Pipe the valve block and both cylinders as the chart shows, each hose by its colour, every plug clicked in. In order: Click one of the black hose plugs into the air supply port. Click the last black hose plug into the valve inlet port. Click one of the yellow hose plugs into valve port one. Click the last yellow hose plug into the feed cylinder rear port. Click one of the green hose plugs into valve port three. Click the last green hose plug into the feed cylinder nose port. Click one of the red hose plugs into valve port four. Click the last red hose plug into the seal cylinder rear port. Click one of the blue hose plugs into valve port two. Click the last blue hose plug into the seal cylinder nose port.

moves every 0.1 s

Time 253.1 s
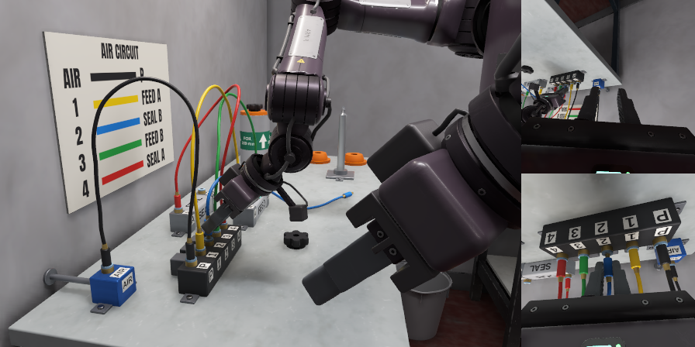C515 R477569419435572526463500407012e528472458 L514536315448571547432500426028e621485260

L499500501
hold
R501505501
R501509501
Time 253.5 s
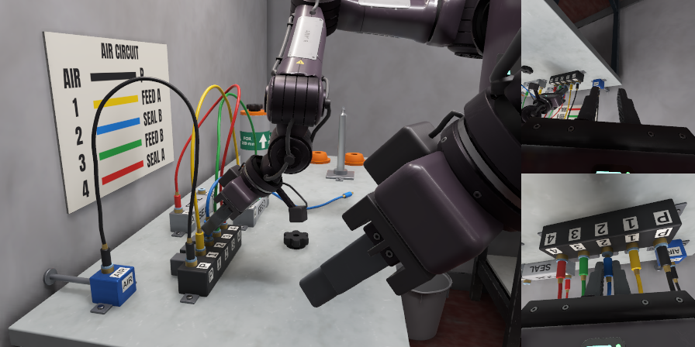C515 R477569419436572526463500407012e528472458 L513537315448571547432500426028e621485260

R501514501
R501518501
R501520501
R501520501
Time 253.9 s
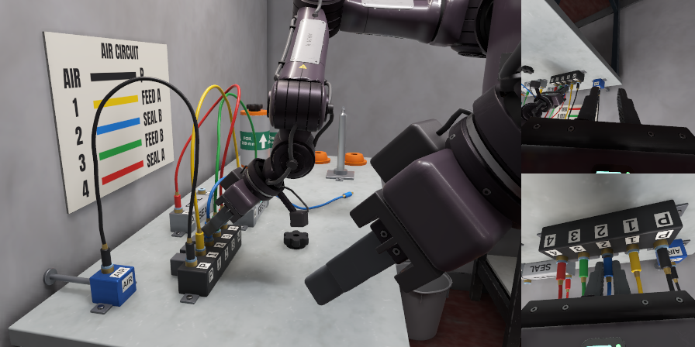C515 R477570419434570527462500407012e528474457 L514536315448571547432500426028e620485260

R501517502
R502510501
R502505501498499496500
R502501501
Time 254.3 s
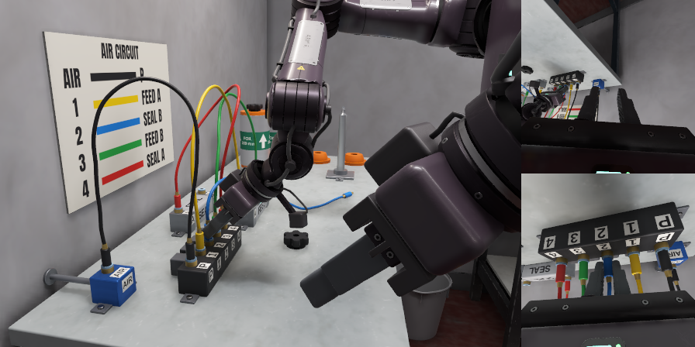C515 R477571419435572526463500407012e528474458 L513537315448571547432500426028e620485260

R502497501
hold
hold
hold
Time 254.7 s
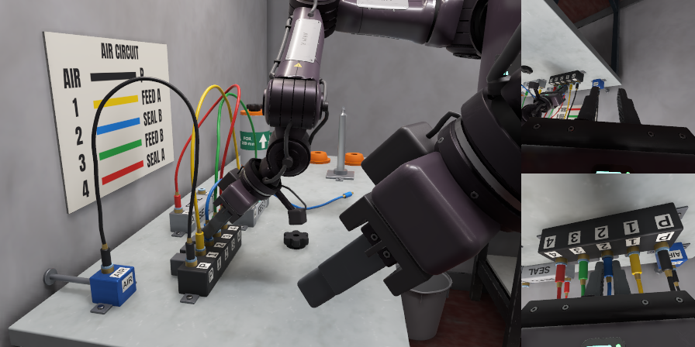C515 R477571419436573525463500407012e528473459 L513537315448571547432500426028e621486260

hold
R502499501
hold
hold
hold
R501499501
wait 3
R501499501500500500515
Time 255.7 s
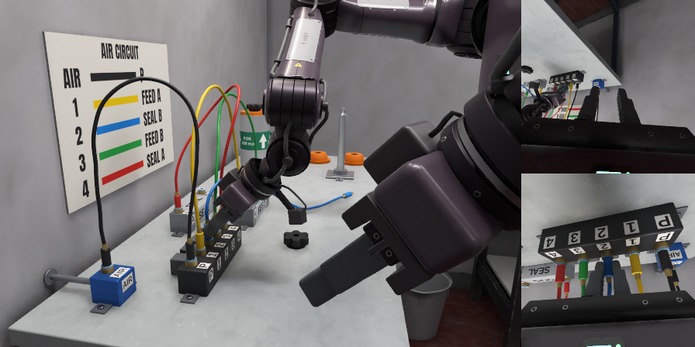C515 R477571419436573525463500407012e528473459 L513537315448571547432500426028e621485260

hold
hold
hold
hold
R504496501
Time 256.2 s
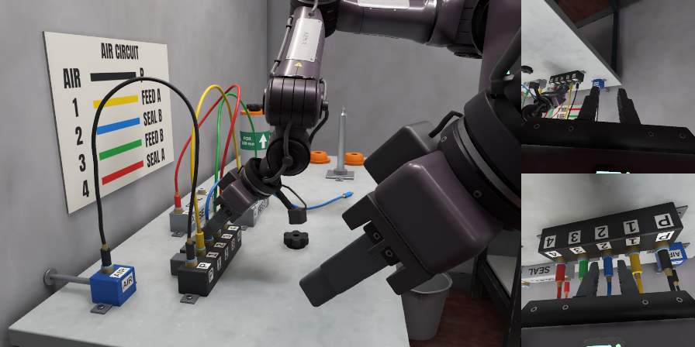C515 R477571419436573525463500407027e528473459 L513537315448571547432500426028e621485260

R508490500499500500500
R511482499497498499500
R514477499495496499500
R516474501492495498500
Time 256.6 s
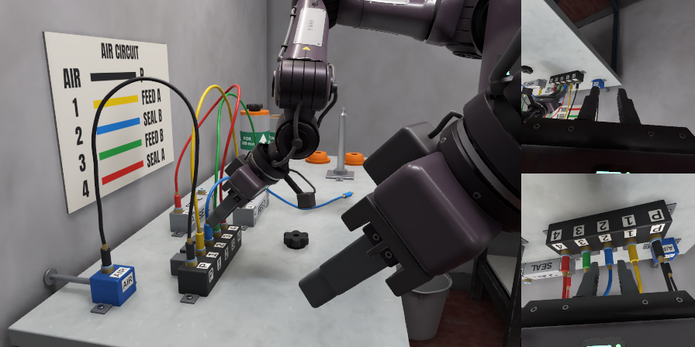C515 R481564418436575520466496406027e530468464 L513537315448571548432500426028e621485260

R516471502489493497500
R516467502487494496500
R517464503486496494500
R519460501486500494500
